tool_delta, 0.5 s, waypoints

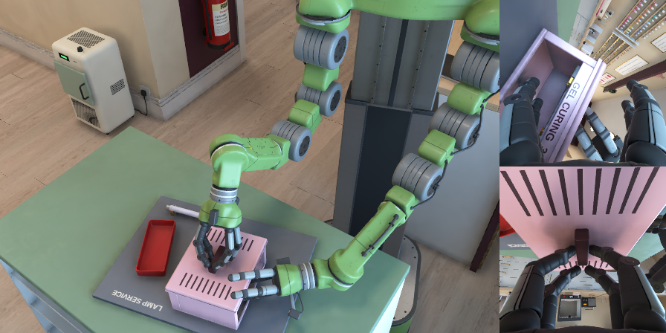R -123 945 690, -18 86 -48, 94 -1 -35, 17, tips 18 -16 146, 18 16 147, -18 10 147, -18 -11 147. L -76 977 632, -99 1 -16, 7 -87 -48, 126, tips 18 74 147, 18 -74 147, -18 -74 147, -18 74 147. Base. Camera 1077, -3 69 73, 100 4 0

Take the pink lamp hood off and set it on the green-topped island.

R500500500501501500483t500538474i500450460m500451455r500550455 L502498499500500500500t500500500i500496498 B500500500
